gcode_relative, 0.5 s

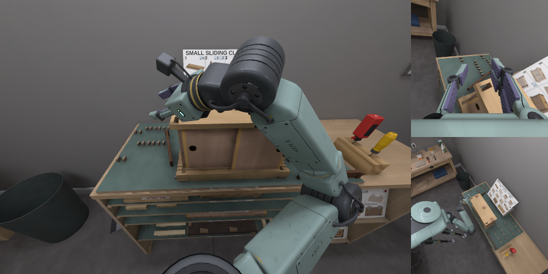R 577 88 359, 61 67 -43, 79 -46 40, 48. Base. Camera 242 -5 510, 80 -5 -60, -6 -100 0

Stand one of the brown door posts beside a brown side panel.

M100 (base) 88.4 -24.7 0.0
